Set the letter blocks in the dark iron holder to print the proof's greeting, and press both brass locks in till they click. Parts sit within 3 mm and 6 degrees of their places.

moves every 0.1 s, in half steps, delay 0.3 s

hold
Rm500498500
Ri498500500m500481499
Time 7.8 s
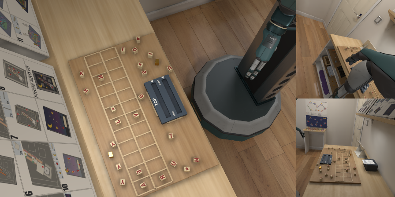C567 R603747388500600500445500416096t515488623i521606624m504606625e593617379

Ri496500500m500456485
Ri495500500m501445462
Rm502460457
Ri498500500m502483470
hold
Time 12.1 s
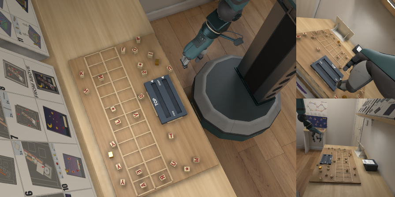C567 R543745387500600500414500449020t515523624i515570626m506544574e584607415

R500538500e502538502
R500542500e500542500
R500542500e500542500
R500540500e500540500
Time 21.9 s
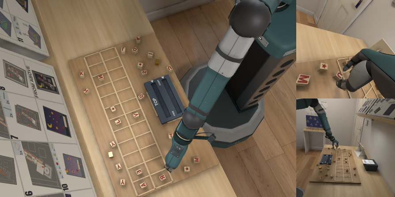C567 R528790308499600501447500415017t515525624i515569626m506543575e565659369

R500502500500500500500t500504500i500494499
Rt500504500i500494500
Ri500495500
Rt500503500i500495500
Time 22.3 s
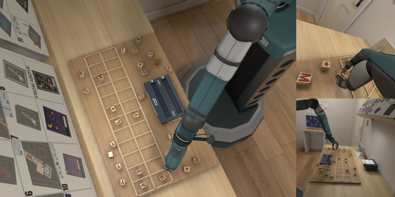C567 R528793308499600501447500415011t515528624i516564626m506543575e564662368

Rt500504500i501494500
Rt500502500i500497499m500500499
Rt500502499m500500497
R500502500
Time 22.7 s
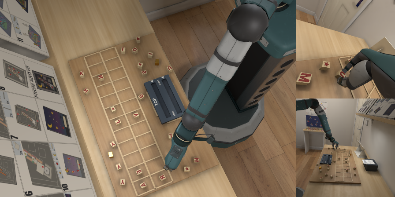C567 R528793308499600501447500415006t515531624i516559626m506543575e564662368

R500502500502498501500m500500497
R500502500505486510500
R502502501509470519500
R504502499512458529500
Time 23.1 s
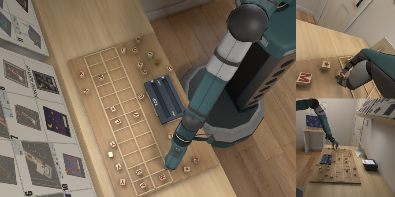C567 R528793308499600501447500415006t515531624i516559625m506544572e564662368

R504502499513452533500
R504504501511452539500
R505506504506452542500
R505506504503454545500
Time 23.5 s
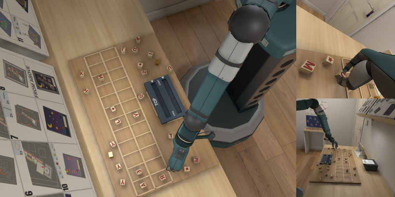C567 R528793308481598506469500405006t515530624i516559625m506544571e565663368

R505506504500458546500
R503506503497466543500
R503506505495474536500i500499500
R501504503497486522500t500501500
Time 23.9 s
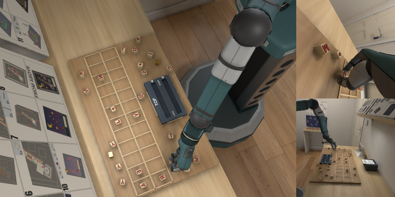C567 R528793308450587498503500400006t515530624i516559625m506544571e567664366

R499502502500494508500t500499500i500501500
Rt500496500i500503500
R500500500t500495500i499505500
Rt500493500i499510500m500500502
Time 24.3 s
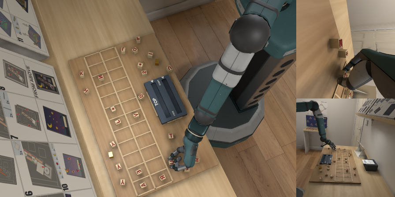C567 R528794308434574487519500402006t515530624i516559626m506544571e567668365

Rt500497500
Rm500500502
Rm500500502
hold
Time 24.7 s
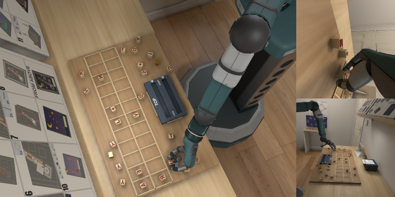C567 R528794308434574487520500402016t515524624i515566626m506544572e567668365

R500496500t500499500i500501500
R500482500500504494500i500501500
R498470499501510484500
R494474498504524468500
R492482498504538453500
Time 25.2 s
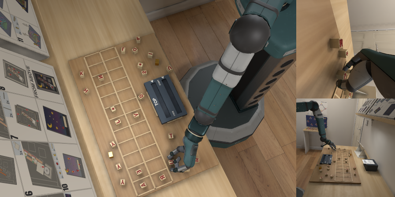C567 R528794308434574487519500402018t515524624i515570626m506544574e567668365

R490486497501546448500
R492488498497550449500
R494488498491554453500
R495490503488556457500
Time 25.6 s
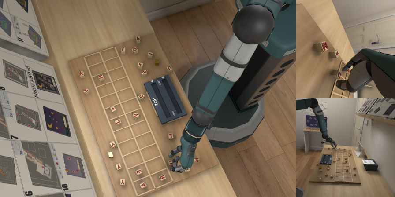C567 R528789308451587498503499400019t515523624i515571626m506544574e567661367

R496492505483558461500
R498494508480558464500
R499496510477558466500
R501498511472558468500
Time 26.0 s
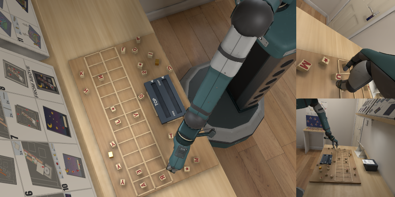C567 R528787308485599506464500407019t515523624i515571626m506544574e566658369

R502500513467558471500
R504502516462556474500
R504504516457552476500
R506506514457546478500
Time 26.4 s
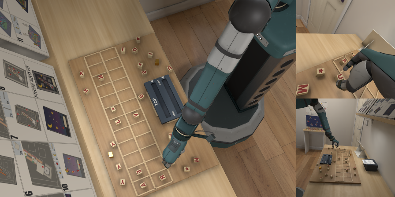C567 R529786309511599489428500431019t515523624i515571626m506544574e564657371

R505508512459536483500
R503508509466526489500
R501504504481514494500
hold
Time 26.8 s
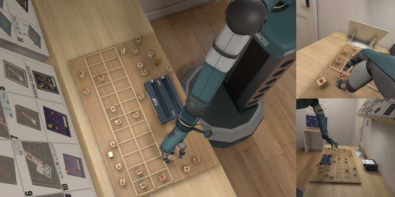C567 R530786311518587454407500464019t515523624i515571626m506544574e563659371

hold
hold
R489504495
R478510489500502500500
